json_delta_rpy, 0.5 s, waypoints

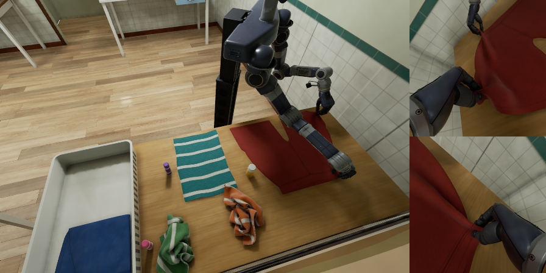R 616 -289 834, 4 3 -100, 77 64 5, 1, tips 15 36 125, 21 53 126, 4 52 126, -13 47 122, -28 49 110. L 472 62 892, 4 3 -100, -65 76 0, 0, tips 13 -39 124, 17 -54 126, 4 -54 126, -12 -47 122, -27 -49 109. Base. Camera 172 -966 1733, -26 54 -80, 91 42 -1

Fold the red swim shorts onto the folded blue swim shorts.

{"right": {"position": {"x": -5.6, "y": -5.1, "z": 13.8}, "rotation": {"roll": 1.7, "pitch": -1.9, "yaw": 0.0}, "grip": 0.00, "thumb": {"thumb_x": 3.9, "thumb_y": 31.9, "thumb_z": -14.8}, "index": {"index_x": -1.1, "index_y": -20.2, "index_z": -8.9}, "middle": {"middle_x": 0.9, "middle_y": -11.0, "middle_z": -5.5}, "ring": {"ring_x": 0.2, "ring_y": -0.1, "ring_z": -0.6}, "little": {"little_x": 0.1, "little_y": 0.0, "little_z": 0.0}}, "left": {"position": {"x": -39.0, "y": -33.2, "z": 49.6}, "rotation": {"roll": 1.3, "pitch": -1.3, "yaw": -0.1}, "thumb": {"thumb_x": 5.8, "thumb_y": -30.6, "thumb_z": -15.4}, "index": {"index_x": 3.3, "index_y": 18.7, "index_z": -7.9}, "middle": {"middle_x": 0.7, "middle_y": 10.2, "middle_z": -4.8}, "ring": {"ring_x": 0.0, "ring_y": 0.1, "ring_z": 0.0}, "little": {"little_x": 0.1, "little_y": 0.0, "little_z": 0.0}}, "base": {"forward": -0.1, "left": -0.1, "turn_left": 0.0}}
